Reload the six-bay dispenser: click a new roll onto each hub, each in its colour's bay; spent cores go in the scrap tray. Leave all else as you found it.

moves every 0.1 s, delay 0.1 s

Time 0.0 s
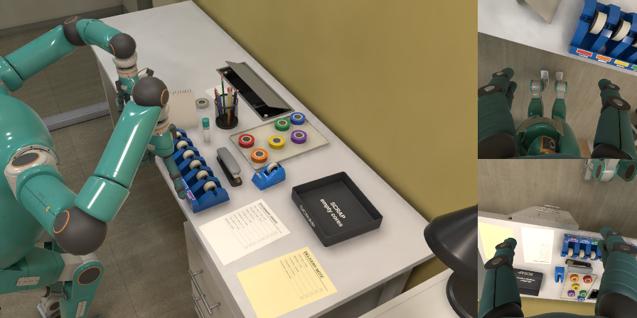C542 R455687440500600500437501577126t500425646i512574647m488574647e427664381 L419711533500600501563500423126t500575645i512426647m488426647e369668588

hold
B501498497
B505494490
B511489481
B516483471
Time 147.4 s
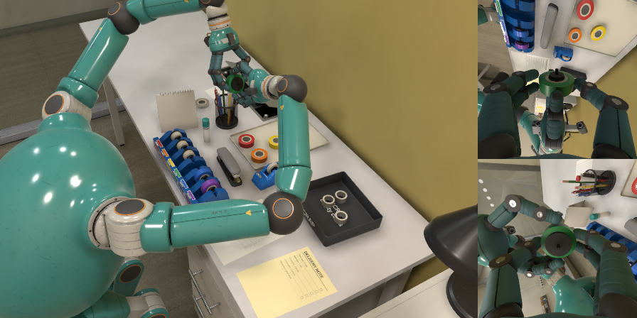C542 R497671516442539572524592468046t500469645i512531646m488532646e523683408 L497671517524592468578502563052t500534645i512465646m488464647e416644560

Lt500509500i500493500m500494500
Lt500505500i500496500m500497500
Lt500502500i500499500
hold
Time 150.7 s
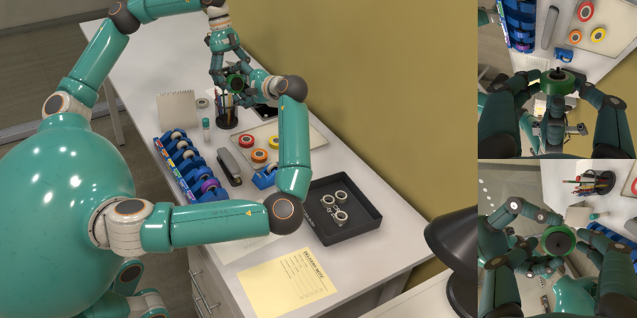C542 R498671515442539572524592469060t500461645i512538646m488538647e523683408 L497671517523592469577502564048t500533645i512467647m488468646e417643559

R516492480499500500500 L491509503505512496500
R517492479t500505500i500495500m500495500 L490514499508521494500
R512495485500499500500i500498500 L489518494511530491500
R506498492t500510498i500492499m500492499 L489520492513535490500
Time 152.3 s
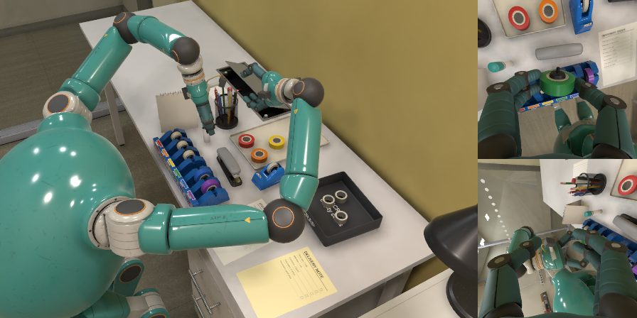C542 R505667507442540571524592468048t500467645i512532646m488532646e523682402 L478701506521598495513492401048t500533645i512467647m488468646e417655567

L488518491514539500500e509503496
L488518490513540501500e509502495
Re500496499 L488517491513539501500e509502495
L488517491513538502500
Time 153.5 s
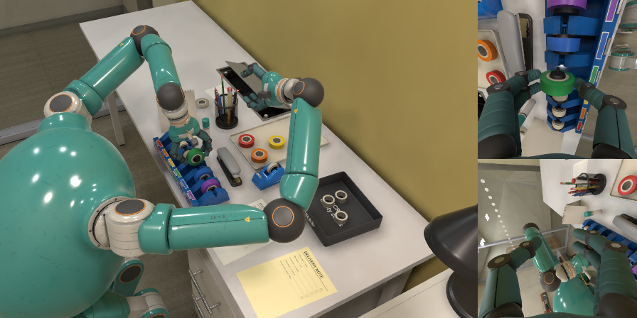C542 R505668507442540571524592468048t500467645i512532646m488532646e523681401 L467724499519597511413523456048t500533645i512467647m488468646e429663562

hold
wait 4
L500503500
L500507500500499499500
L499510500500498499500
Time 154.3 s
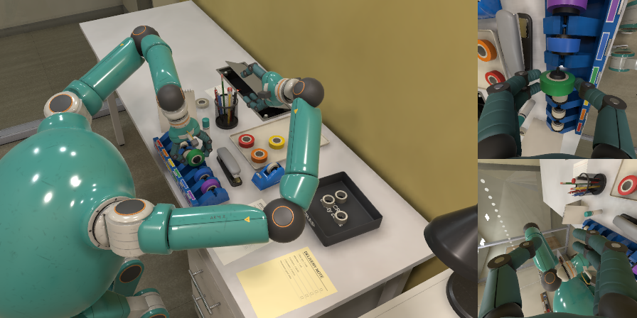C542 R505667506442540571524592468048t500467645i512532646m488532646e523681401 L467725499520597511413523456048t500533645i512467647m488468646e429663562

L499511501e500503502
L499512501e501505501
L500513501e501506502
L500512500
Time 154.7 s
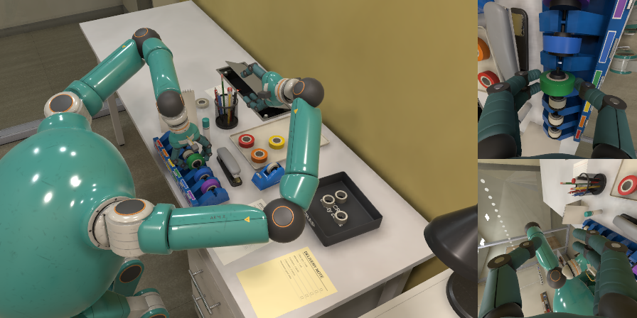C542 R505668507442540571524592468048t500467645i512532646m488532646e523681401 L467730499520597512414523454048t500533645i512467647m488468646e429666563

L500508500
L500504500
L500502500
hold
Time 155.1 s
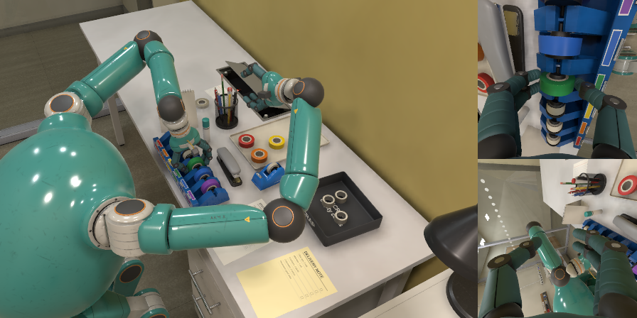C542 R505667507442540571524592468048t500467645i512532646m488532646e523682401 L467733499520597512414523454048t500533645i512467647m488468646e430668563

hold
Lt500490498i500509499m500507499
Lt500496500i500503500m500502500
Lt500501500i500499500m500499500
Lt500502500i500498500m500498500
Lt500503500i500497500m500497500
Lt500503500i500497500m500497500
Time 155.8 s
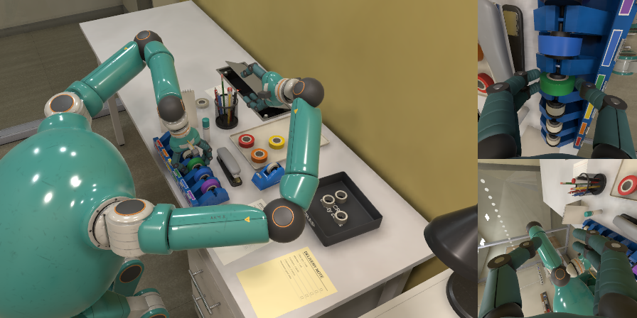C542 R505667507442540571524592468048t500467645i512532646m488532646e523682401 L467733499520597512414523454052t500535646i512466647m488467646e430668563

hold
Li500499500m500498500
L500499500
L500496499
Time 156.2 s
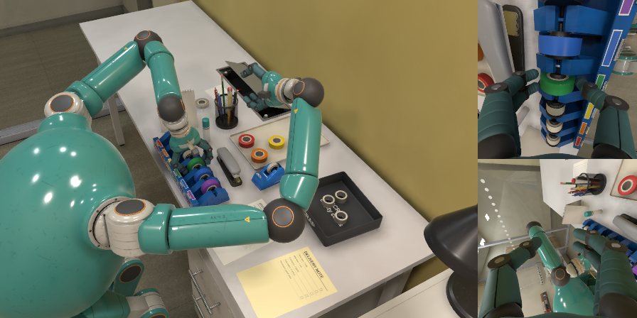C542 R505668507442540571524592468048t500467645i512532646m488532646e523682401 L467733499520597512414523454057t500538646i512463647m488464646e430668563

L499492499
L497484501
L495477504500500499500t500496500i500504500m500504500
L489477510501500497500t500495500i500505500m500505500
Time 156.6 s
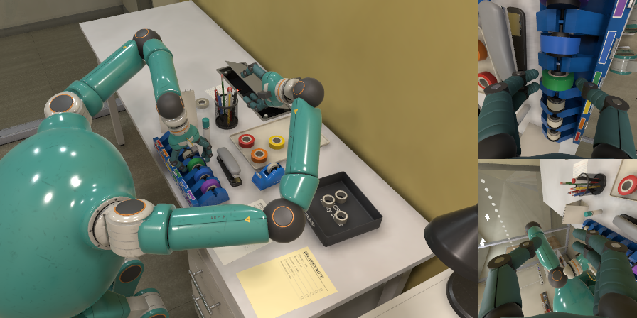C542 R505668506442540571524592468048t500467645i512532646m488532646e523682401 L466729499520597512414523454057t500538646i512463647m488464646e429666563

L484483516502501496500t500495500i500505500
L482492519503501495500t500496499i500503499e473492515
L484501519503501495500t500498500i500502500e476496512
L490505514503500497500m500501500
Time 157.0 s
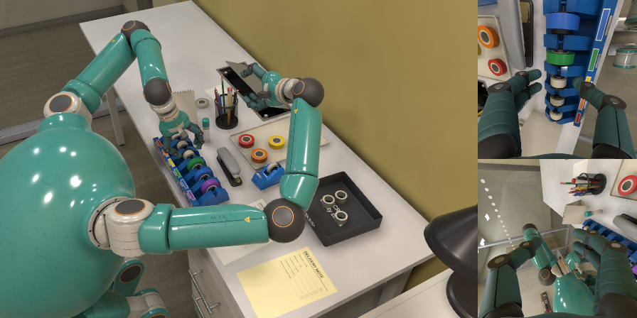C542 R505667507442540571524592468048t500467645i512532646m488532646e523682401 L460722505526596514415530456047t500533645i512468647m488468646e419661568

L495506507501500499500
L498504503
hold
hold
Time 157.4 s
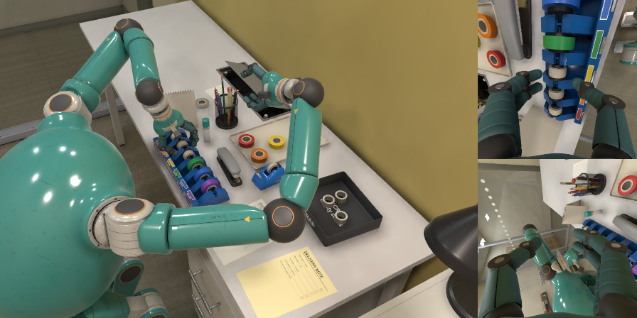C542 R505668507442540571524592468048t500467645i512532646m488532646e523681401 L457724509529594515416533457046t500532646i512469647m488469646e415662571

hold
hold
L502505501
L504510501
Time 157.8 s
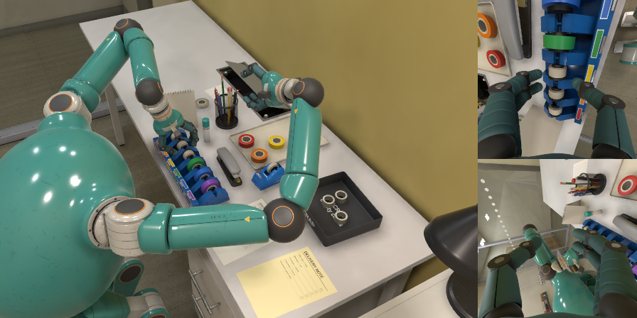C542 R505668507442540571524592468048t500467645i512532646m488532646e523681401 L457723509529594515416533457046t500532646i512469647m488469646e415662571

L505516502
L506519503501500500500
L505516503
L503509502t500496500i500505500m500504500
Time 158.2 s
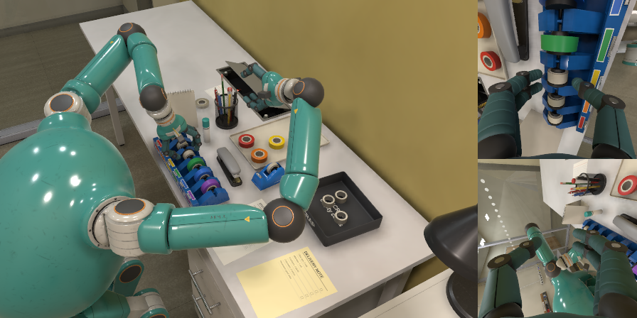C542 R505667507442540571524592468048t500467645i512532646m488532646e523681401 L459730510529594516416533457046t500532646i512469647m488469646e417666571

L501505501t500488500i500512500m500512500
L501503500t500488500i500512500
Lt500488500i500513500m500512500
Lt500496498i500502499m500502499
